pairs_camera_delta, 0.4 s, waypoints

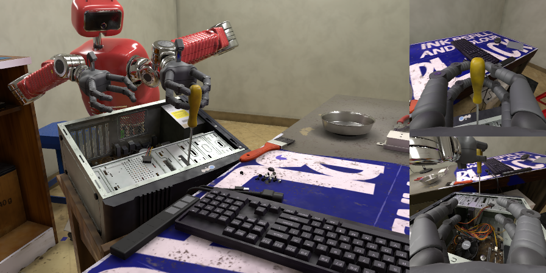R -236 -107 1040, 76 47 -44, -63 39 -68, 70, tips 18 -43 146, 18 43 147, -18 43 147, -18 -43 147. L -24 -88 841, 37 56 -75, -93 15 -34, 20, tips 18 17 146, 18 -18 145, -18 -16 146, -18 17 146. Camera 1104, -2 -94 -33

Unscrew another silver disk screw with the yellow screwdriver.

R: position x=+1 y=+0 z=+0 grip=+1 thumb thumb_x=+0 thumb_y=-1 thumb_z=+1 index index_x=+0 index_y=+0 index_z=+0 middle middle_x=+0 middle_y=+0 middle_z=+0 ring ring_x=+0 ring_y=+0 ring_z=+0 | L: position x=+2 y=-3 z=+1 rotation rx=-2.2 ry=+16.0 rz=+11.4 grip=-15 thumb thumb_x=+0 thumb_y=-26 thumb_z=-13 index index_x=+1 index_y=+37 index_z=-21 middle middle_x=+1 middle_y=+37 middle_z=-22 ring ring_x=+1 ring_y=-38 ring_z=-22
